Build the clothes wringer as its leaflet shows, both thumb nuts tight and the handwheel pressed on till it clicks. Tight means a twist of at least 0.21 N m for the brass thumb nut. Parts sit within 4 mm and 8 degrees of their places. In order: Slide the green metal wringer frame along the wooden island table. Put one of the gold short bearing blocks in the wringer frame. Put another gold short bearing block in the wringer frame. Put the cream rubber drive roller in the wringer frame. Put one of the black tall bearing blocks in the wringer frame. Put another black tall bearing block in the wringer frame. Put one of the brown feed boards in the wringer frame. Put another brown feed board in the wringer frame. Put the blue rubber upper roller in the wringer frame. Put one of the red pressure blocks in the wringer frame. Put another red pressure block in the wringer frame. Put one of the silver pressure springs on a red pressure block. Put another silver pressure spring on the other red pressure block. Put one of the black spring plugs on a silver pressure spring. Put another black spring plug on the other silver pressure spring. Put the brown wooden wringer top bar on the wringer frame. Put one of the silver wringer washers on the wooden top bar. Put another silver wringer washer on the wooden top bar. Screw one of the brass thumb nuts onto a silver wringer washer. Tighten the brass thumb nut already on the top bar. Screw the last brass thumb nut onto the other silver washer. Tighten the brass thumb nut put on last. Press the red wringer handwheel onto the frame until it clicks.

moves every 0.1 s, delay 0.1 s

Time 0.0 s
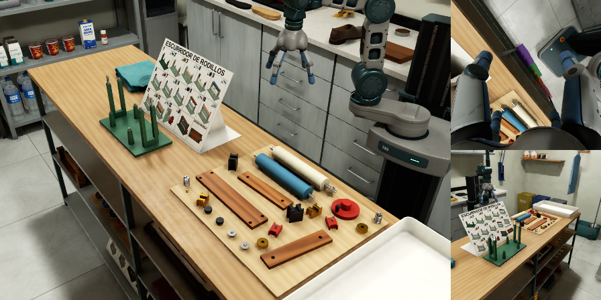C534 R553660608500600500573500432161t500407658i593500658m500593658r407500658e622603615

hold
R500497500
R500490500e500491500
R500481500e500482500
R500475500e501477499
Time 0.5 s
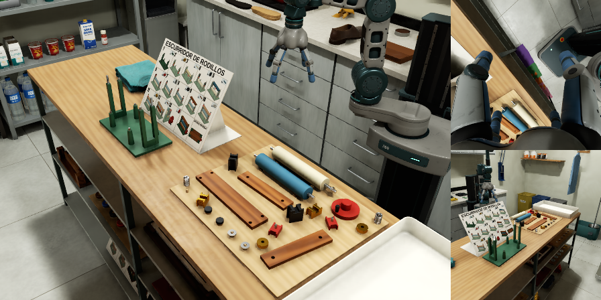C534 R553657608500600500573500432161t500407658i593500658m500593658r407500658e622602615

R500474500e501477498
R500476499e500478500
R500481500e498479502
R500490500e498488502
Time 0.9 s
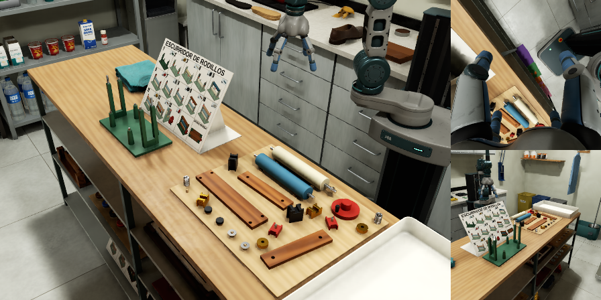C534 R553647608500600500573500432161t500407658i593500658m500593658r407500658e622592614

hold
hold
hold
hold
R498498500500499502500e494502519
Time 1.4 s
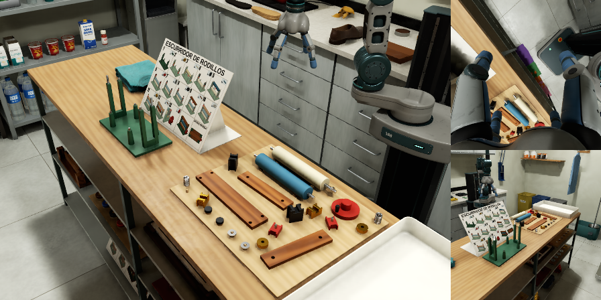C534 R553645608500600500573500432161t500407658i593500658m500593658r407500658e622589615

R499497498500499503500e490505534
R506499496500499504500e493508533
R509501491500498504500e497509522
R507501490500498504500
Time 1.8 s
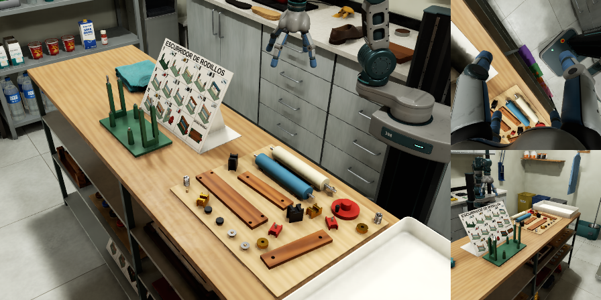C534 R554644608496600501574504433161t500407658i593500658m500593658r407500658e619591625

R505501493499499503500
R505501494499499503500
R505499493499498504500
R504499494500498503500
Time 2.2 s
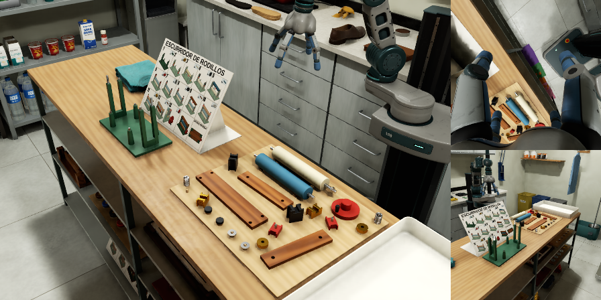C534 R556644604490600501575508434161t500407658i593500658m500593658r407500658e619594629

R503500497500499502500
hold
hold
hold
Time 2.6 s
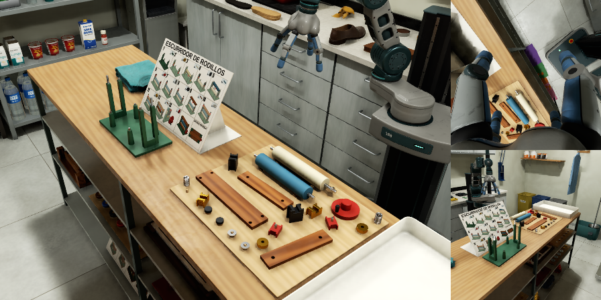C534 R557644603486599501576511435161t500407658i593500658m500593658r407500658e619596629

R506497490500497506500
R514494479500494512500
R524493466500491509500e515514487
R528495455500487503500e517501484
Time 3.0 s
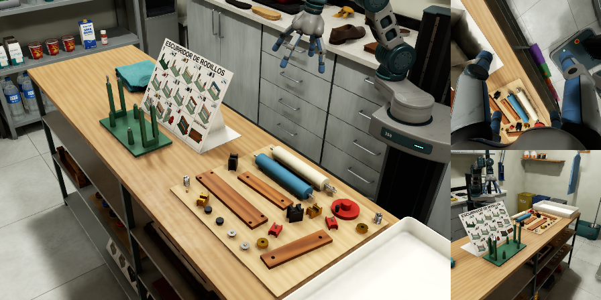C534 R560642598478598500577518439161t500407658i593500658m500593658r407500658e621600628

R530496448500484498500e517495483
R532495446500482497500e514491484
R534494445500481497500e507490484
R533494445501480497500e501489484
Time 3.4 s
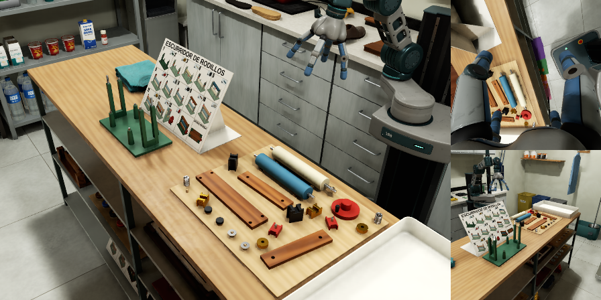C534 R573640578477597496588519457161t500407658i593500658m500593658r407500658e628599621

R533495445501480496500
R534494445501479496500
R533494445501479497500
R532494447501479497500
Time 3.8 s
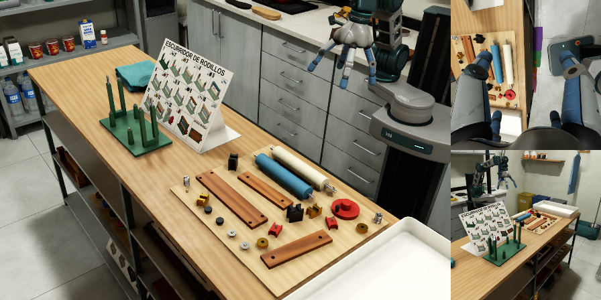C534 R587637554484598492598515486161t500407658i593500658m500593658r407500658e626594613

R527495454503483495500
R520496464505487494500
R514497473506490494500
R511496482506493494500
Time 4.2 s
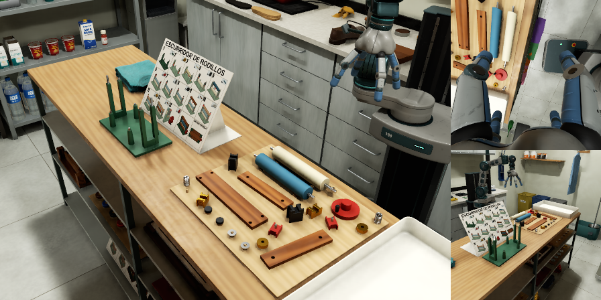C534 R599636535493600494599507511161t500407658i593500658m500593658r407500658e622590604

R507497490504496496500
R503499496
hold
R500499501500500500500
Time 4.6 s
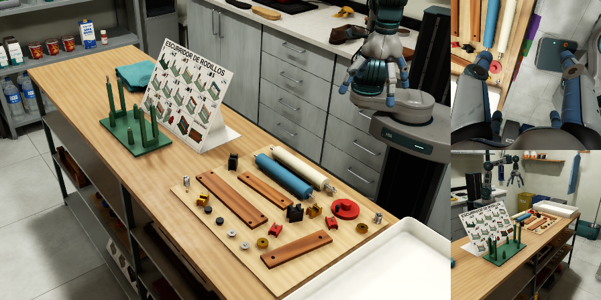C534 R602635530500600500598500519161t500407658i593500658m500593658r407500658e621590597

hold
hold
hold
B500500498
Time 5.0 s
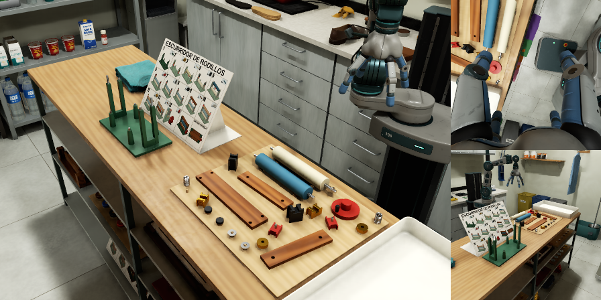C534 R602635530500600500598500519161t500407658i593500658m500593658r407500658e621590597

B501500494
B501500487
B502500480
B503500473
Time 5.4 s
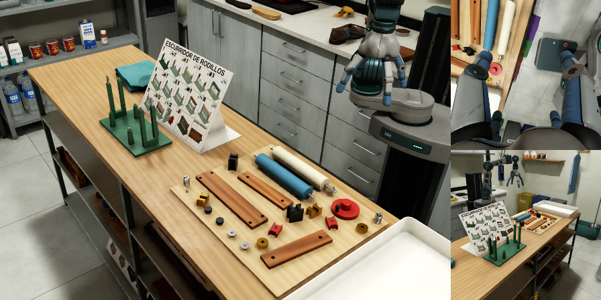C534 R600635531500600500599500516161t500407658i593500658m500593658r407500658e621590598

B503500467
B504500460
R500500501 B505500455
B505500450
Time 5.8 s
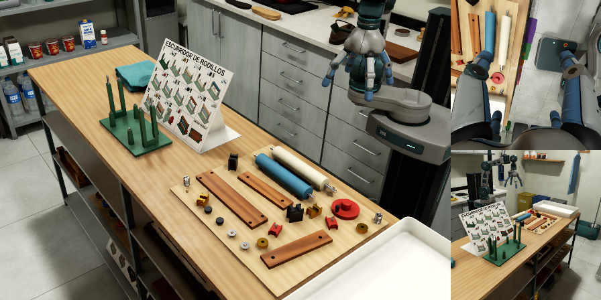C534 R591635539500600500600500505161t500407658i593500658m500593658r407500658e619590602

B506500445
B506500440
R499500500500501500500 B507500435
B507500431
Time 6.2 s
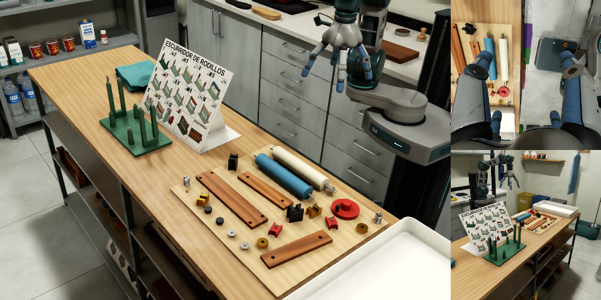C534 R578635553500600500599500487161t500407658i593500658m500593658r407500658e617590610

B508499428
B508499425
B508499422
B508499420
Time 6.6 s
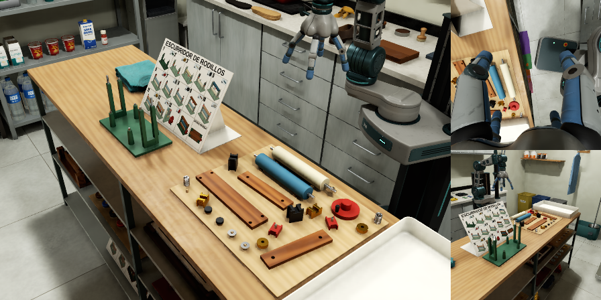C534 R566635574500600500593500464161t500407658i593500658m500593658r407500658e616590620

B509499419
B509499418
B509499417
B508499417
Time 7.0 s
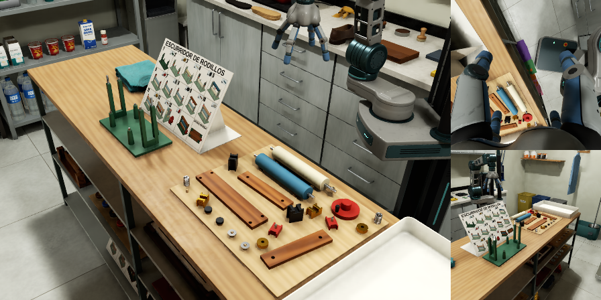C534 R558635600500600500581500442161t500407658i593500658m500593658r407500658e619590631

B508499419
B508499420
B508499422
B508499425
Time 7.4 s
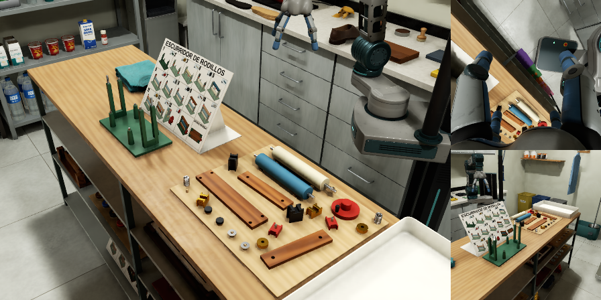C534 R557635626500600500564500423161t500407658i593500658m500593658r407500658e624590642

B508499428
B507499431
B507499435
B506499439
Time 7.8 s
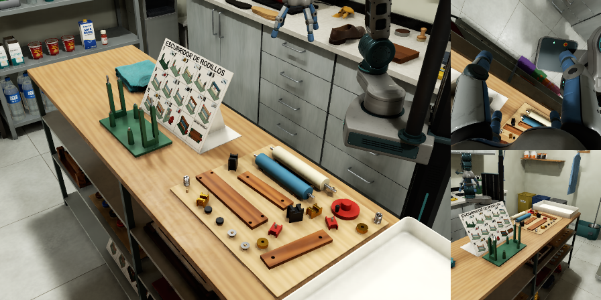C534 R562635650500600500546500411161t500407658i593500658m500593658r407500658e631590650

B506499444
B505499449
B504499455
B504499461
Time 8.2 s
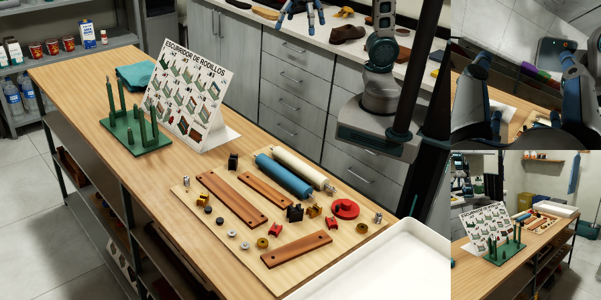C534 R569635666500600500530500405161t500407658i593500658m500593658r407500658e637590655

R500500499 B504500466
B503500473
B502500479
B501500485
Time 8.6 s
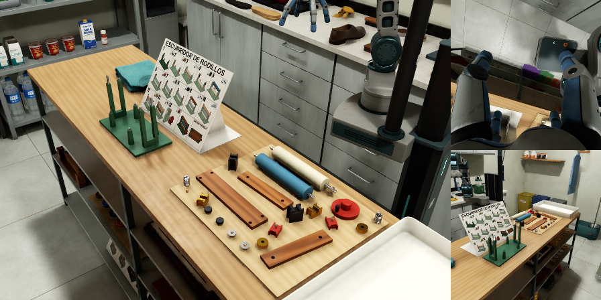C534 R574635675500600500520500402161t500407658i593500658m500593658r407500658e641590658

R499500499500499500500 B500500491
B503500497
R500500500 B513500501
B527500502
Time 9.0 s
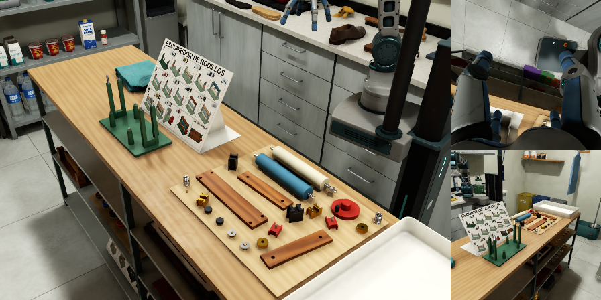C534 R575635677500600500519500402161t500407658i593500658m500593658r407500658e642590659

B540500504
B550500505
R499500500 B555500505
B555500504
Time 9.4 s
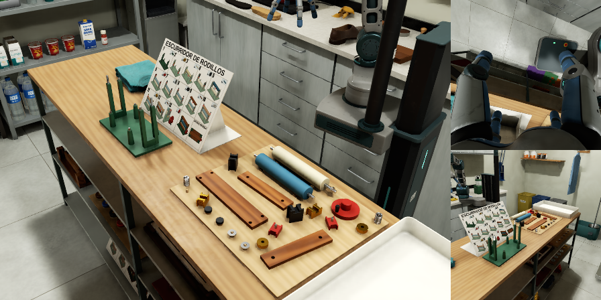C534 R561635691500600500519500402161t500407658i593500658m500593658r407500658e630590670

B550500504
B541500503
B529500502
B515500502
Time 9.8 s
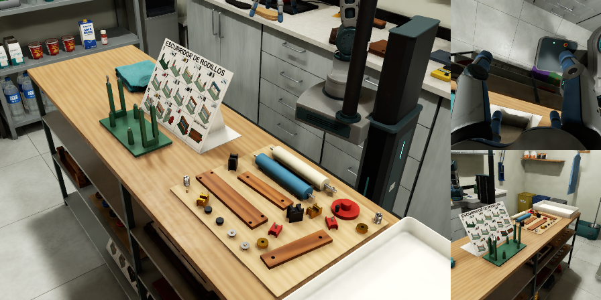C534 R545635704500600500520500402161t500407658i593500658m500593658r407500658e614590685

B504500504
B500500509
B500500519
B500500530
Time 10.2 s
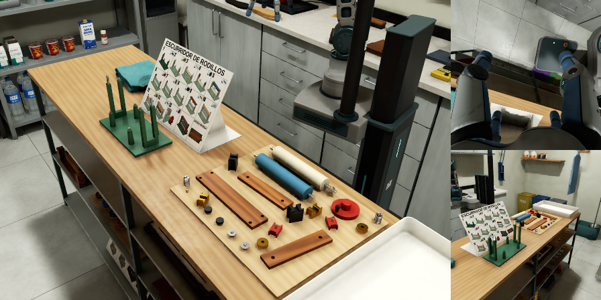C534 R542635703500600500522500402161t500407658i593500658m500593658r407500658e610590687

R499500499 B500500539
B501500548
B502500556
B502500562
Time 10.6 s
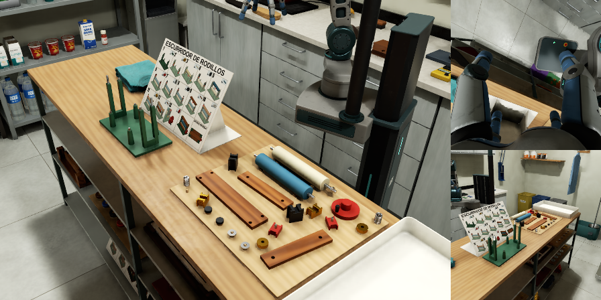C534 R533635692500600500535500406161t500407658i593500658m500593658r407500658e603590686

B502500567
R500500499 B502500572
B502501576
B502501578
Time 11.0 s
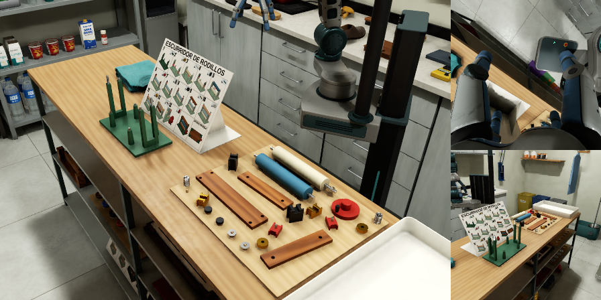C534 R522635673500600500554500416161t500407658i593500658m500593658r407500658e592590682

B502501579
B502501578
B502500576
B502500572
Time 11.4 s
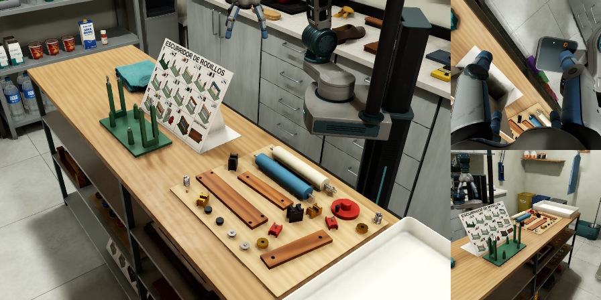C534 R515635648500600500573500431161t500407658i593500658m500593658r407500658e581590674

B502500568
B502500562
B502500555
B502500547
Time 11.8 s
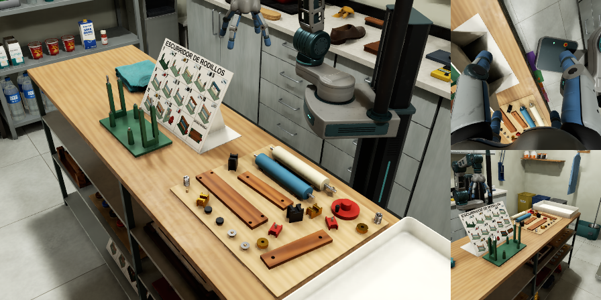C534 R514635626500600500585500448161t500407658i593500658m500593658r407500658e573590665

R500500501 B501500539
B500500530
B500500521
B501500511
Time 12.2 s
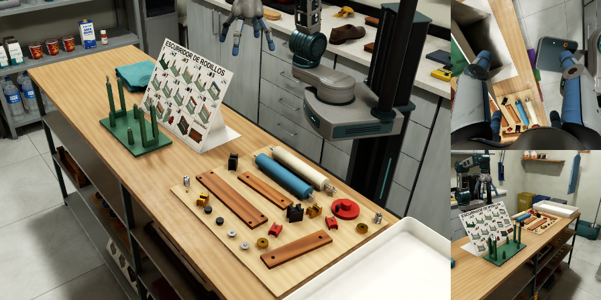C534 R515635615500600500591500458161t500407658i593500658m500593658r407500658e569590659

R499500501 B502500506
B506500514
B511501530
R499500498 B516501547
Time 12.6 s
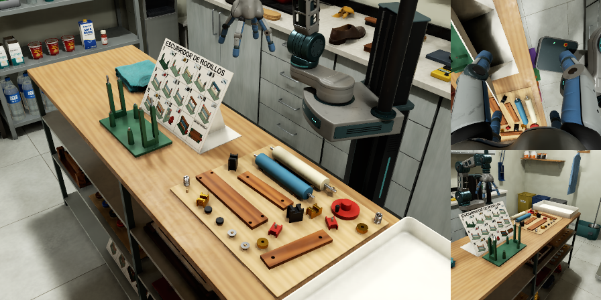C534 R514635611500600500592500461161t500407658i593500658m500593658r407500658e567590657

R500500498 B521501557
B523502564
B524502567
R501500499 B524502564
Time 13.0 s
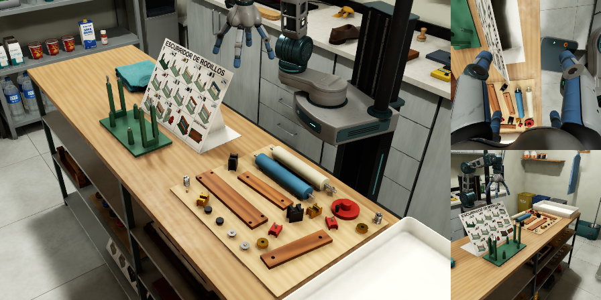C534 R512635589500600500598500479161t500407658i593500658m500593658r407500658e556590646

B522501558
B519501549
B514501538
R500500501 B508501523
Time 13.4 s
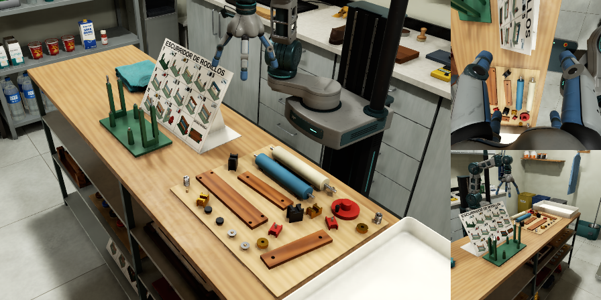C534 R512635569500600500600500496161t500407658i593500658m500593658r407500658e546590631

hold
R500500502
hold
hold
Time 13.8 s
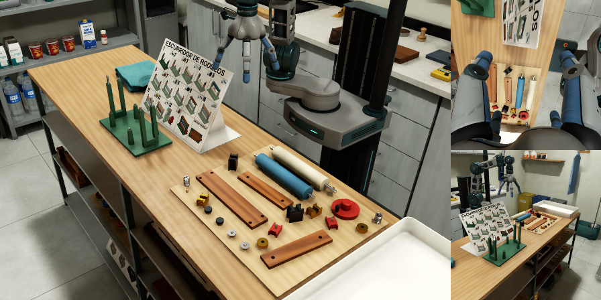C534 R513635566500600500600500498161t500407658i593500658m500593658r407500658e544590628

hold
hold
B501500501
B504500505
B506500509
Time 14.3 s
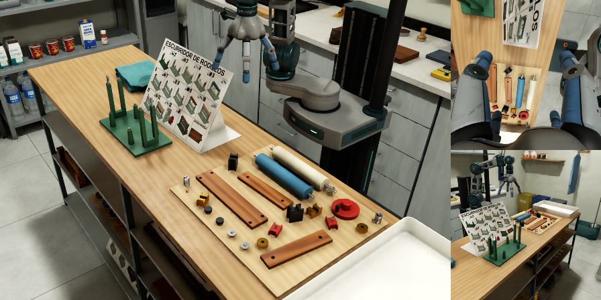C534 R513635566500600500600500499161t500407658i593500658m500593658r407500658e544590628

B505500507
hold
hold
hold
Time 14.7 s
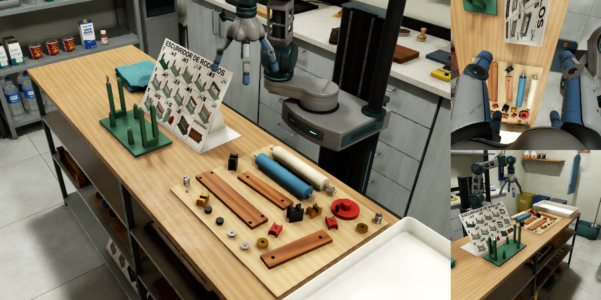C534 R512635563500600500600500500161t500407658i593500658m500593658r407500658e543590626

hold
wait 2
Ri501500499r499500499
Ri508500496r492500496
Ri518500491r482500491
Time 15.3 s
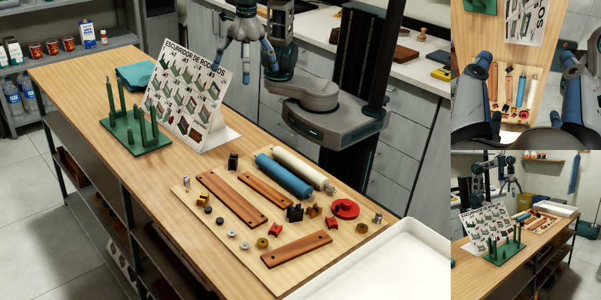C534 R512635564500600500600500500161t500407658i594500657m500593658r406500657e543590626

Ri526500484r474500484
Ri519500487r481500487
Ri514500489r486500489
Ri508500494r492500494
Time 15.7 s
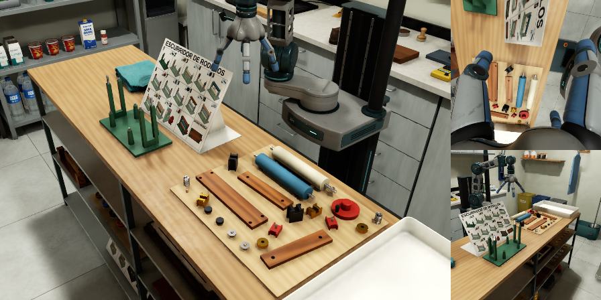C534 R512635564500600500600500500161t500407658i618500643m500593658r382500643e543590626

hold
hold
R491498502497504504500t500509500m500491500
R483497503494507509500t500512500m500488500
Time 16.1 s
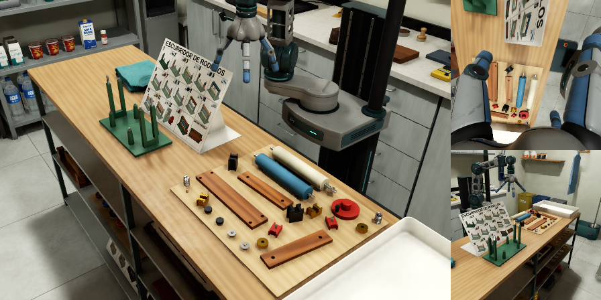C534 R512635563499600499600501500161t500407658i624500638m500593658r376500638e543590626

R473498507493510509500t500511500m500489500
R457502509495514505500t500511499m500490499
R442508510498517501500t500511500m500489500
R437515511499517500500t500511500m500489500
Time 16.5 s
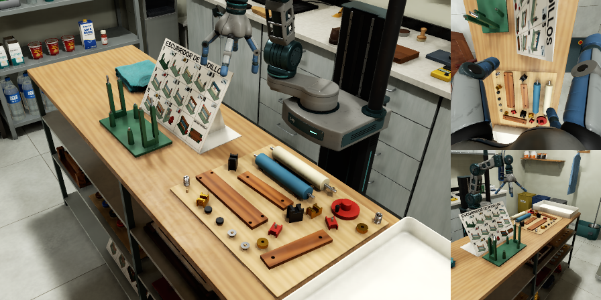C534 R497635566488599493598511482136t500424658i624500638m500578658r376500638e540591628

R437520511498519500500t500512500m500489500
R439522512498524500500t500511500m500489500
R445521510497530499500t500511500m500489500
R454518508496536499500t500512500m500489500
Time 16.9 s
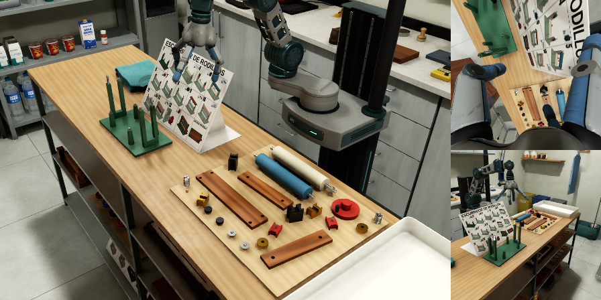C534 R471643571488599495587508452108t500438658i624500638m500565658r376500638e526597623

R462514507495539500500t500512500m500489500e478526495
R467512506495540500500t500512500m500488500
R471512505495539499500t500512500m500488500
R473511503495539499500t500512500m500488500
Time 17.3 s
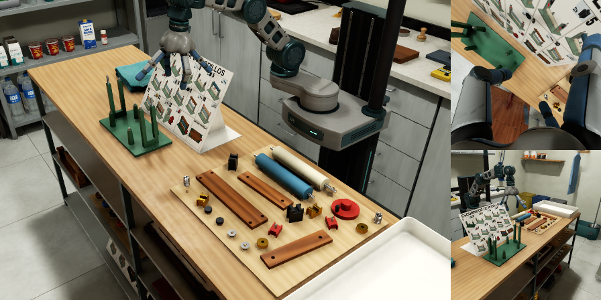C534 R455650574487599495547502412079t500453658i624500638m500551658r376500638e516606620

R475510503495540499500t500513500m500487500
R476509505495540499500t500513500m500487500
R476510505495539499500t500513500m500487500
R476510504496539499500t500513500m500487500
